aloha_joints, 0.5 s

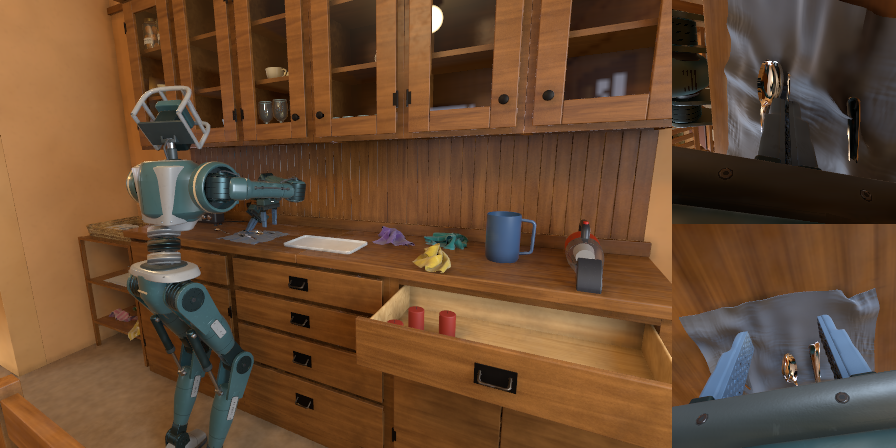R joints 82 20 -82 91 -97 96 157, 467 -41 265, 0 0 -100, -100 -5 0, 60. L joints 82 7 -98 40 112 -114 -60, 475 119 215, -66 6 -75, 74 -7 -66, 2. Torso joints 433. Base. Camera -770 -1289 599, 80 56 -20, 57 -82 -3
[1.423, 0.130, -1.716, 0.703, 1.948, -1.996, -1.050, 0.02, 1.436, 0.346, -1.425, 1.584, -1.696, 1.670, 2.743, 0.54, 0.433, 0.000, 0.000, 0.000]

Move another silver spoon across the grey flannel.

[1.415, 0.118, -1.725, 0.703, 1.928, -1.995, -1.084, 0.03, 1.436, 0.346, -1.425, 1.584, -1.696, 1.670, 2.743, 0.54, 0.433, 0.000, 0.000, 0.000]
